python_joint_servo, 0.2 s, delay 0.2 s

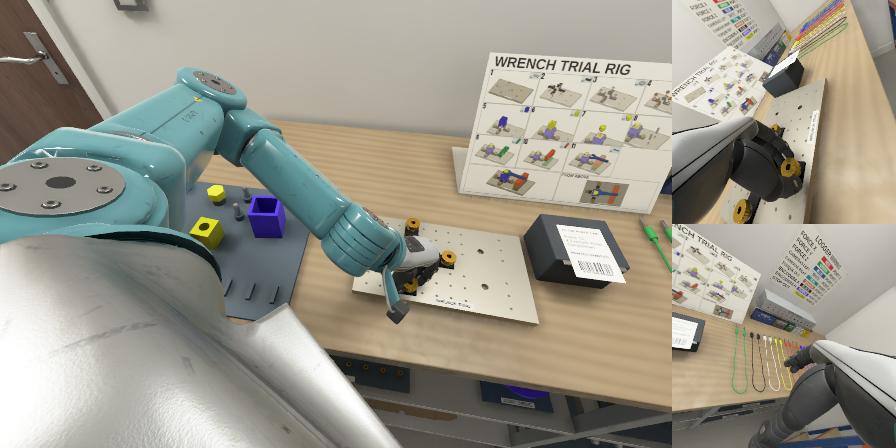R joints 145 50 -124 100 94 -65 46, 537 -279 344, 1 1 -100, 100 0 0, 96, tips 15 -12 123, 21 106 124, 4 106 125. L joints 74 58 -102 139 18 -74 88, 381 183 37, 5 -1 -100, -99 12 -5, 24, tips 15 -27 124, 24 -66 125, 6 -66 125. Torso joints 346. Base. Head 50 50. Camera 105 59 518, 42 49 -76, 76 -65 0
right.servo_j([2.524, 0.879, -2.158, 1.738, 1.639, -1.126, 0.810])
right.gripper.move(0.096)
right.move_thumb(0.015, -0.012, 0.123)
right.move_index(0.021, 0.106, 0.124)
right.move_middle(0.004, 0.106, 0.125)
left.servo_j([1.291, 1.011, -1.788, 2.430, 0.312, -1.298, 1.538])
left.gripper.move(0.024)
left.move_thumb(0.015, -0.027, 0.124)
left.move_index(0.024, -0.066, 0.125)
left.move_middle(0.006, -0.066, 0.125)
torso.move(0.346)
base.move(0.000, 0.000, 0.000)
head.move(0.868, 0.867)

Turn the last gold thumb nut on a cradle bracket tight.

right.servo_j([2.523, 0.878, -2.158, 1.737, 1.639, -1.126, 0.810])
left.servo_j([1.307, 1.042, -1.797, 2.423, 0.326, -1.208, 1.458])
left.gripper.move(0.004)
left.move_thumb(0.019, -0.063, 0.108)
left.move_index(0.022, -0.049, 0.119)
left.move_middle(0.005, -0.051, 0.118)
head.move(0.866, 0.866)
